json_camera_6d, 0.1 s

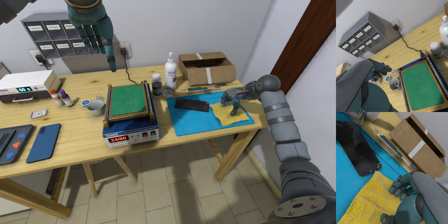R 273 -15 651, 5 70 71, -27 -68 68, 46, tips 15 18 124, 21 78 125, 4 79 125, -12 77 122, -28 79 109. L -153 -144 376, 0 71 70, 40 65 -65, 96, tips 15 12 123, 21 -106 124, 4 -106 125, -13 -107 122, -28 -104 102. Camera 1224, 0 -71 -71
{"right": {"position": [0.273, -0.015, 0.651], "rotation": [-0.962, 0.224, -0.156, -0.269, -0.680, 0.682], "gripper": 0.046, "thumb": [0.015, 0.018, 0.124], "index": [0.021, 0.078, 0.125], "middle": [0.004, 0.079, 0.125], "ring": [-0.012, 0.077, 0.122], "little": [-0.028, 0.079, 0.109]}, "left": {"position": [-0.153, -0.144, 0.376], "rotation": [0.917, -0.280, 0.283, 0.398, 0.647, -0.651], "gripper": 0.096, "thumb": [0.015, 0.012, 0.123], "index": [0.021, -0.106, 0.124], "middle": [0.004, -0.106, 0.125], "ring": [-0.013, -0.107, 0.122], "little": [-0.028, -0.104, 0.102]}}

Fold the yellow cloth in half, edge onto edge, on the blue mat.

{"right": {"position": [0.273, -0.014, 0.652], "rotation": [-0.962, 0.224, -0.156, -0.269, -0.680, 0.682], "gripper": 0.041, "thumb": [0.015, 0.018, 0.124], "index": [0.021, 0.076, 0.125], "middle": [0.004, 0.077, 0.125], "ring": [-0.012, 0.074, 0.122], "little": [-0.027, 0.077, 0.109]}, "left": {"position": [-0.153, -0.144, 0.376], "rotation": [0.917, -0.281, 0.282, 0.398, 0.647, -0.650], "gripper": 0.096, "thumb": [0.015, 0.012, 0.123], "index": [0.021, -0.106, 0.124], "middle": [0.004, -0.106, 0.125], "ring": [-0.013, -0.107, 0.122], "little": [-0.028, -0.104, 0.102]}}
